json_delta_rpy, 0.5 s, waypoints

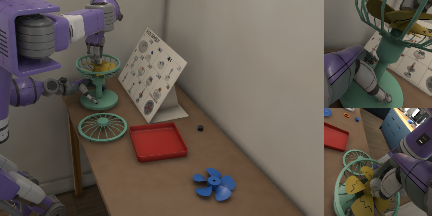R 460 54 210, 0 0 -100, -86 -51 0, 24, tips 15 26 124, 24 65 125, 7 66 125, -10 43 55. L 461 51 41, 51 -71 -49, -86 -48 -19, 96, tips 18 7 124, 21 -106 124, 4 -106 125, -13 -107 122. Base. Camera -382 -994 822, 66 53 -53, 66 -75 7

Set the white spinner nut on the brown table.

{"right": {"position": {"x": -29.2, "y": -48.7, "z": 33.2}, "rotation": {"roll": 0.1, "pitch": -0.2, "yaw": -12.5}, "grip": 0.09, "thumb": {"thumb_x": 3.0, "thumb_y": 19.1, "thumb_z": -5.0}, "index": {"index_x": -1.8, "index_y": -9.4, "index_z": -2.9}, "middle": {"middle_x": -0.3, "middle_y": -7.0, "middle_z": -2.1}, "ring": {"ring_x": 0.0, "ring_y": -0.8, "ring_z": 0.6}}, "left": {"position": {"x": -1.1, "y": -0.4, "z": -4.7}, "rotation": {"roll": 0.4, "pitch": 0.2, "yaw": -0.2}, "thumb": {"thumb_x": -8.1, "thumb_y": 0.6, "thumb_z": -0.8}, "middle": {"middle_x": -0.1, "middle_y": 0.0, "middle_z": 0.0}, "ring": {"ring_x": -2.7, "ring_y": 2.4, "ring_z": 1.1}}, "base": {"forward": -0.1, "left": 0.0, "turn_left": 0.0}}
